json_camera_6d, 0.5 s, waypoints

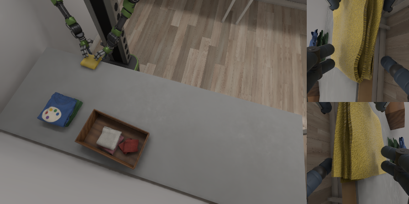R -569 -397 1256, 29 96 2, -11 6 -99, 64, tips 0 -41 145, 12 40 146, -12 40 146. L -477 -373 1248, -73 67 12, 11 -6 99, 65, tips 0 42 146, 12 -40 147, -12 -40 146. Base. Camera 1835, 1 -34 -94
{"right": {"position": [-0.569, -0.397, 1.256], "rotation": [0.952, -0.284, -0.118, -0.107, 0.056, -0.993], "gripper": 0.064, "thumb": [0.000, -0.041, 0.145], "index": [0.012, 0.040, 0.146], "middle": [-0.012, 0.040, 0.146]}, "left": {"position": [-0.477, -0.373, 1.248], "rotation": [-0.674, -0.738, 0.032, 0.109, -0.056, 0.992], "gripper": 0.065, "thumb": [0.000, 0.042, 0.146], "index": [0.012, -0.040, 0.147], "middle": [-0.012, -0.040, 0.146]}, "base": [0.000, 0.000, 0.000]}

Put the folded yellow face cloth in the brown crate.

{"right": {"position": [-0.569, -0.398, 1.256], "rotation": [0.952, -0.283, -0.119, -0.107, 0.057, -0.993], "gripper": 0.047, "thumb": [0.000, -0.032, 0.145], "index": [0.012, 0.031, 0.146], "middle": [-0.012, 0.031, 0.147]}, "left": {"position": [-0.477, -0.373, 1.248], "rotation": [-0.674, -0.738, 0.031, 0.108, -0.057, 0.993], "gripper": 0.048, "thumb": [0.000, 0.032, 0.146], "index": [0.012, -0.031, 0.147], "middle": [-0.012, -0.031, 0.146]}, "base": [0.000, 0.000, 0.000]}
